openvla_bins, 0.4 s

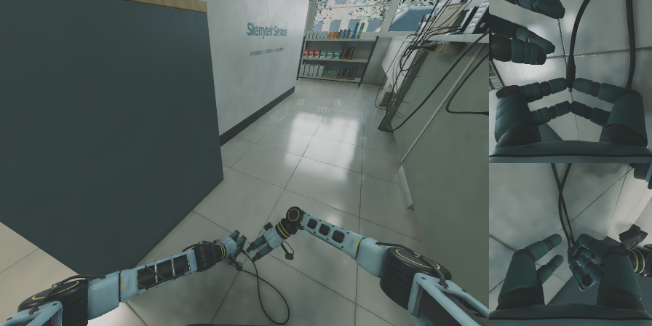R 39 349 647, -70 68 20, -49 -26 -83, 23, tips 19 -20 131, 19 19 131, -19 19 131, -19 -19 131. L -23 345 701, 47 25 85, -49 87 1, 5, tips 19 11 108, 19 -11 109, -19 -6 108, -19 6 108. Base. Camera 740, 0 -80 -60

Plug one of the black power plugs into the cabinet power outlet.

117 140 132 132 126 128 53 128 128 128 128 128 128 128 128 128 128 128 128 128 128 128 128 128 128 0 128 128 128 128 128 128 128 128 128 128 128 128 128 128 128
